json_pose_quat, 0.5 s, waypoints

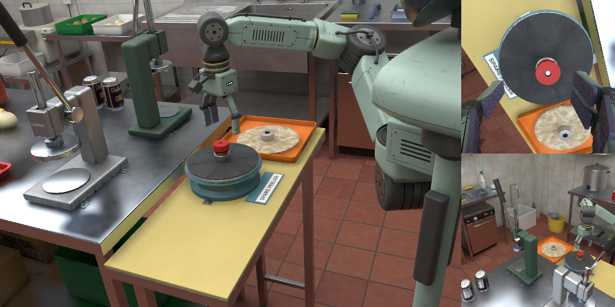R 694 76 180, 0 0 -100, 100 -2 0, 87. Camera -130 746 670, 68 -56 -48, -68 -73 -10
{"arm": {"position": [0.694, 0.076, 0.180], "rotation": [0.001, 0.715, 0.699, 0.003], "gripper": 0.087}}

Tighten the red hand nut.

{"arm": {"position": [0.608, 0.066, 0.208], "rotation": [0.000, 0.715, 0.699, 0.000], "gripper": 0.109}}
